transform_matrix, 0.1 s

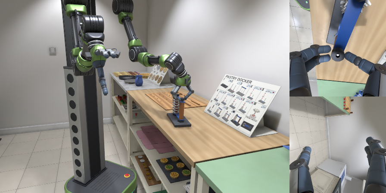R 533 -538 374, 73 -50 -45, 37 -25 89, 126, tips 0 -75 146, 12 74 147, -12 74 147. L 615 29 152, -1 -2 -100, 67 74 -2, 28, tips 0 23 129, 12 -22 131, -12 -23 131. Base. Camera 966 -1069 482, -46 85 -26, 88 48 1
right matrix: 0.565 0.375 0.735 0.533 0.825 -0.254 -0.505 -0.538 -0.002 0.891 -0.453 0.374; gripper: 0.126; thumb: 0.000 -0.075 0.146; index: 0.012 0.074 0.147; middle: -0.012 0.074 0.147
left matrix: -0.745 0.668 -0.008 0.615 0.668 0.744 -0.016 0.029 -0.005 -0.017 -1.000 0.152; gripper: 0.028; thumb: 0.000 0.023 0.129; index: 0.012 -0.022 0.131; middle: -0.012 -0.023 0.131
base: 0.000 0.000 0.000

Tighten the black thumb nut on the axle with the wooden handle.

right matrix: 0.565 0.376 0.735 0.533 0.825 -0.255 -0.504 -0.537 -0.002 0.891 -0.454 0.375
left matrix: -0.996 0.085 0.001 0.616 0.085 0.996 -0.008 0.029 -0.001 -0.008 -1.000 0.153; gripper: 0.029; index: 0.012 -0.023 0.131
